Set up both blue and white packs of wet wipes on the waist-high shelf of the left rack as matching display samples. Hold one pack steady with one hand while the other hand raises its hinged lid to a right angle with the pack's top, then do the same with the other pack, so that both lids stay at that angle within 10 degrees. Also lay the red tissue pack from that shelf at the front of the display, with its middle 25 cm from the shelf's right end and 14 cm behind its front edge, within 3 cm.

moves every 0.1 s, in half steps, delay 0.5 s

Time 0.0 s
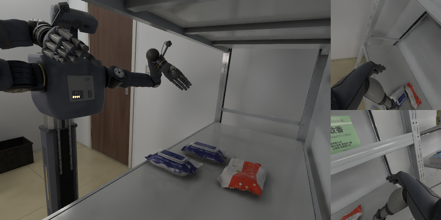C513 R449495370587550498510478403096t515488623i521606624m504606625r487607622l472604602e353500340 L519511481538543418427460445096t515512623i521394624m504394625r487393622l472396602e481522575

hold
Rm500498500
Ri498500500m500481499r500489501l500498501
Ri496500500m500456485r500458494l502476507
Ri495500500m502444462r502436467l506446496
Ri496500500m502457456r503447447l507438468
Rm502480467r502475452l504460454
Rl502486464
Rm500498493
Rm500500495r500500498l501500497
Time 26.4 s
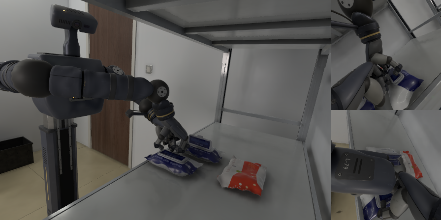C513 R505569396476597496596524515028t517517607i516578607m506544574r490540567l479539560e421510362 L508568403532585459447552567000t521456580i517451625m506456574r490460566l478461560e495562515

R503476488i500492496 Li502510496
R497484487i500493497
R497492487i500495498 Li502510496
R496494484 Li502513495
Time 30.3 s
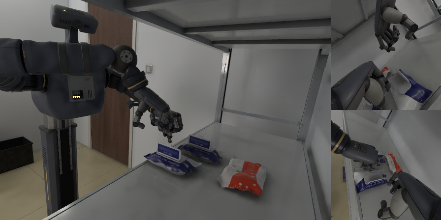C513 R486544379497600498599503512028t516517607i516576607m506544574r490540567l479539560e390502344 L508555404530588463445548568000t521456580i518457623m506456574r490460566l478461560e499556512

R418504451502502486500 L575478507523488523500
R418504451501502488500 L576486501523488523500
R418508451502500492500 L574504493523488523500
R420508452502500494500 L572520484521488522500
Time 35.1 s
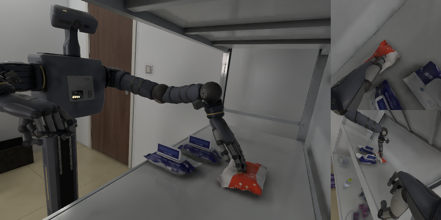C513 R435546350527596502596473508028t516517607i516576607m506544574r490540567l479539560e321515349 L544569397478596519427471562029t556396574i527357597m504346601r482355597l460377585e496529470

L448512424493508494500m504501502e472496464
L442514421493510494500m505501502e473484462
L440512422493512494500r500501501e473478462
L436512423493514494500m506502503e469480461
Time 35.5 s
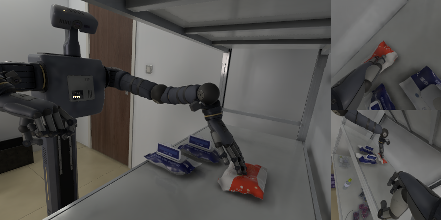C513 R435546350527596502596473508028t516517607i516576607m506544574r490540567l479539560e321515349 L540571390481597517426475563029t556396574i527357597m501346601r482355597l460377585e493530467

L434510427493514496500m506503504e468478458
L432510430495516497500m506503503e461480459
L427508439497516497500m506502501r499501501e465482462
L417508453498514499500m507501500e478494480
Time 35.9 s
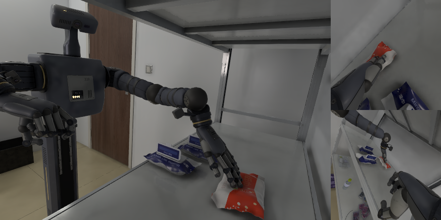C513 R435546350527596502596473508028t516517607i516576607m506544574r490540567l479539560e321515349 L529573374488599512429483568030t556396574i527357597m502345600r483355597l460377585e488527459

L409504470499510502500m507501500e494502498
L405504491501504502500r498501501e510506509
L404502510503498503500m506501499e518502517
L407500525505492505500m504501499
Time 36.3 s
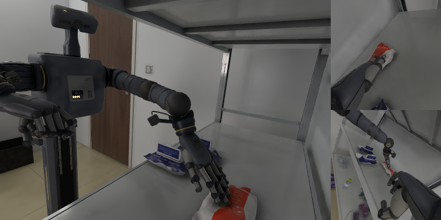C513 R435546350527596502596473508028t516517607i516576607m506544574r490540567l479539560e321515349 L515575359493599509436489576029t556396574i527357597m503347603r483355597l460377585e481523451

L408496534506490508500m503501499
L420498537507488506500m502500497
L435498536507488506500m502498496
L453498531507492506500m501497494
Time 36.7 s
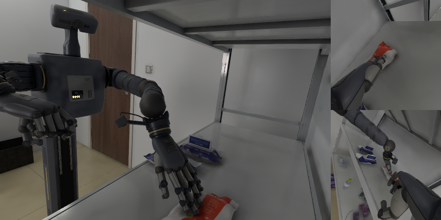C513 R435546350527596502596473508028t516517607i516576607m506544574r490540567l479539560e321515349 L496575356494600508437490577029t556396574i527357597m506347603r482355597l460377585e482523453

L469498523505494505500m501500498
L484500514m500501500
Lr499502503
L499500502m499502503r500502503
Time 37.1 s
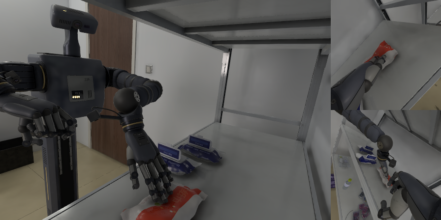C513 R435546350527596502596473508028t516517607i516576607m506544574r490540567l479539560e321515349 L479574363491599510431487571030t556396574i527357597m507345599r482355597l460377585e485523456

Lm498503504r500503503
Lm498503505r500503503
Lm498502503
Lm498503504
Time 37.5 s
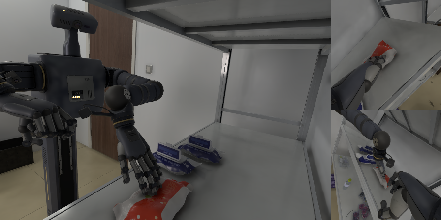C513 R435546350527596502596473508028t516517607i516576607m506544574r490540567l479539560e321515349 L475574366489599511430484569031t556396574i527357596m507344597r482354596l460377585e486524456

Lm498504505
Lm498504506
hold
L499502502
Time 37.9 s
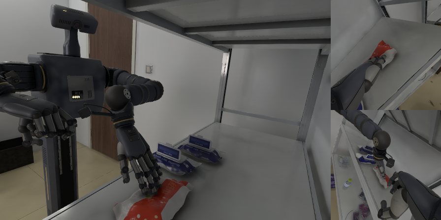C513 R435546350527596502596473508028t516517607i516576607m506544574r490540567l479539560e321515349 L475573366489599511430484570030t556396574i527357596m505345599r482355597l460377585e486524456

Lm499504505r500503503
hold
Lr501502502
hold
hold
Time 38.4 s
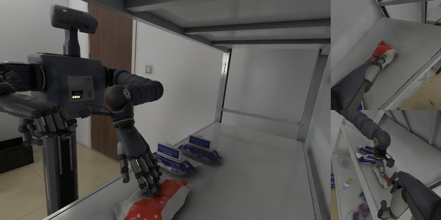C513 R435546350527596502596473508028t516517607i516576607m506544574r490540567l479539560e321515349 L475573366489599511430485570030t556396574i527357596m504346601r482355597l460377585e486524456

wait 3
Lm499504503
Lr500501501
hold
Lm499503503
Lm499502503
hold
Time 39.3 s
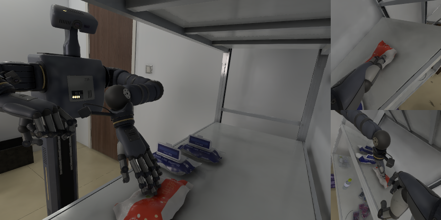C513 R435546350527596502596473508028t516517607i516576607m506544574r490540567l479539560e321515349 L475573366489599511430485570029t556396574i527357596m504347603r483356598l460377585e486524456

Lr499501502
hold
Lm500502503
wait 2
Lm500503502
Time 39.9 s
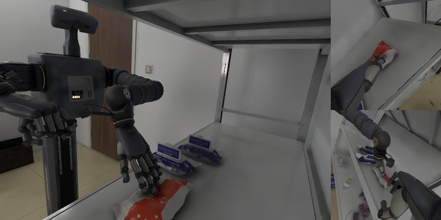C513 R435546350527596502596473508028t516517607i516576607m506544574r490540567l479539560e321515349 L475573366489599511430485570029t556396574i527357596m504347602r483355597l460377585e486524456

Lr500501501
Lm501502501
Lr500501501
hold
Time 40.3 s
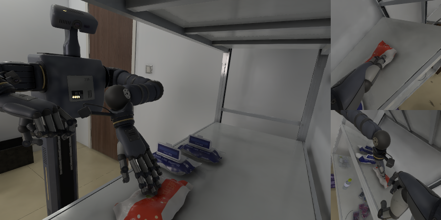C513 R435546350527596502596473508028t516517607i516576607m506544574r490540567l479539560e321515349 L475573366489599511430485570029t556396574i527357596m504347603r482355598l460377585e486524456

hold
Lm500502502
Lr500502501
hold
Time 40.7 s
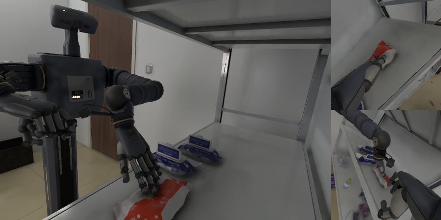C513 R435546350527596502596473508028t516517607i516576607m506544574r490540567l479539560e321515349 L475573366489599511430485570029t556396574i527357596m504347602r482355597l460377585e486524456

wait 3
Lr500501502
hold
hold
Lm500502503
hold
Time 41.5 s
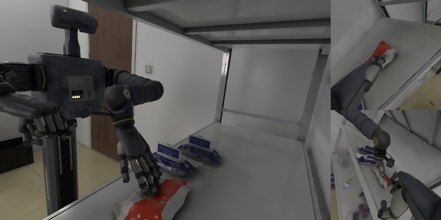C513 R435546350527596502596473508028t516517607i516576607m506544574r490540567l479539560e321515349 L475573366489599511430484570029t556396574i527357596m504347601r483355597l460377585e486524456

Lm500502503
Lm500502503r499502502
hold
hold
hold
hold
Lr500502502
hold
Lm500502502
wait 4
Lm500502501r499501502
hold
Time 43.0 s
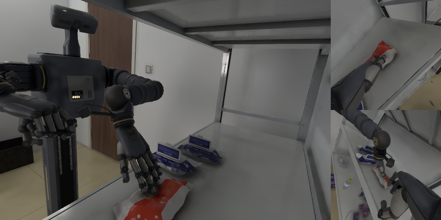C513 R435546350527596502596473508028t516517607i516576607m506544574r490540567l479539560e321515349 L475573366489599511430485570029t556396574i527357596m504347602r482356597l460377585e486524456

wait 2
Lm500502503
hold
Lm500502503
Lr500502502
hold
Lr500501501
Lr500501501
hold
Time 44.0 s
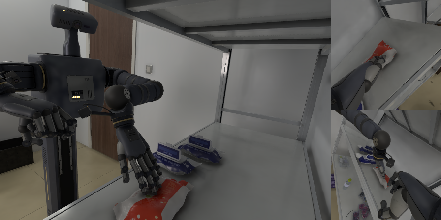C513 R435546350527596502596473508028t516517607i516576607m506544574r490540567l479539560e321515349 L475573366489599511430484570029t556396574i527357596m504347602r482355598l460377585e486524456

hold
L499488502
L497472505e502476499
L488454513503498503500r500501501
L482442522503500505500m500499499r500499499e511456507
L475436533503500505500e513448514
L468434541503500505500e515450521
L463438548505500505500m500499499
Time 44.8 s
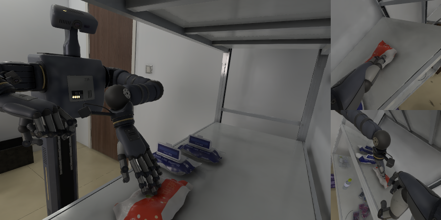C513 R435546350527596502596473508028t516517607i516576607m506544574r490540567l479539560e321515349 L474572367489599511430484569029t556396574i527357596m504348603r482356598l460377585e486522456

L462442550504500507500
L463448546504500507500
L466454541505500505500
L472466534505500505500
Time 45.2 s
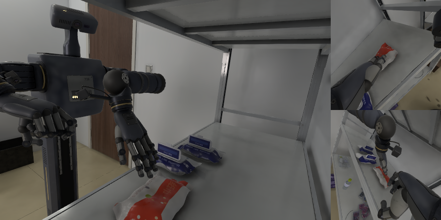C513 R435546350527596502596473508028t516517607i516576607m506544574r490540567l479539560e321516349 L470560372486598513430481569029t556396574i527357597m504347603r482355598l460377585e489512459

L481476524
L491488512
L497496505
hold
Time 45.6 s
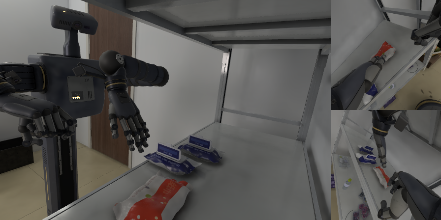C513 R435546350527596502596472508028t516517607i516576607m506544574r490540567l479539560e321516349 L462548382482597516431476568029t556396574i527357597m504346602r482355598l460377585e491507463

hold
hold
hold
hold
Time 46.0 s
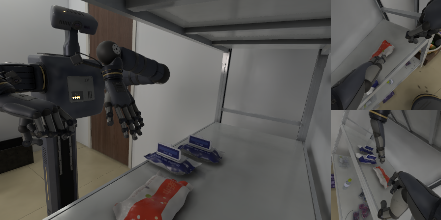C513 R435546350527596502596473508028t516517607i516576607m506544574r490540567l479539560e321516349 L458544387480597517431474568029t556396574i527357597m504346602r482355598l460377585e492505464

hold
hold
hold
L500500500
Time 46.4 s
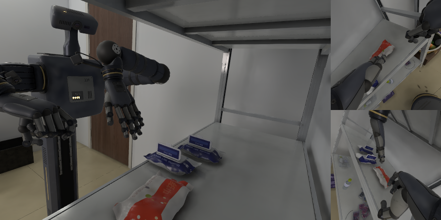C513 R435546350527596502596473508028t516517607i516576607m506544574r490540567l479539560e321516349 L458544387480596517431474568029t556396574i527357597m504346602r482355598l460377585e492505464

hold
hold
hold
hold
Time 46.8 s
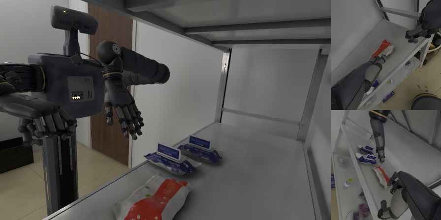C513 R435546350527596502596473508028t516517607i516576607m506544574r490540567l479539560e321516349 L458544387480596517431474568029t556396574i527357597m504346602r482355598l460377585e492505464

done
